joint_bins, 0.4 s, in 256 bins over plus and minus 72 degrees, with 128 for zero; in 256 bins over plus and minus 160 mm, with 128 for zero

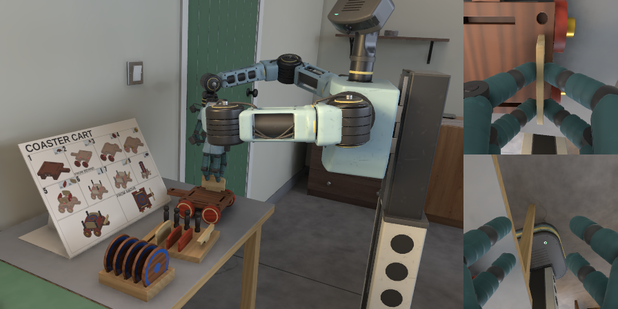R joints 110 35 -120 78 -71 77 -37, 561 -224 158, 1 -1 -100, -30 -95 0, 47, tips 19 -32 131, 19 32 131, -19 31 131, -19 -31 131. L joints 84 13 -91 86 -96 88 -19, 460 -8 103, 0 2 -100, -4 -100 -2, 0, tips 18 7 130, 19 -8 130, -19 -8 130, -19 7 130. Torso joints 682. Base. Camera 91 1117 533, 26 -92 -28, -96 -28 5

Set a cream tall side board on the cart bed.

128 128 128 128 128 128 128 107 128 128 128 128 128 128 128 128 128 128 128 128 127 128 127 128 127 127 128 0 128 132 131 128 122 135 128 122 135 128 134 136 128 128 128 128
